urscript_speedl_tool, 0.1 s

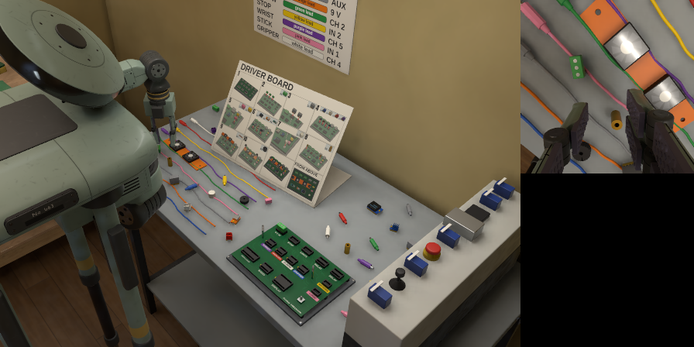R -298 913 1287, 0 100 0, 100 0 -1, 35. Base. Camera 995, 0 63 77, 100 0 0

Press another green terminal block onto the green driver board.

speedl(in_tool([0.082, -0.065, 0.048, 0.00, 0.00, -0.36]), a=5)
rq_move(180)
set_base([0.000, 0.000, 0.00])
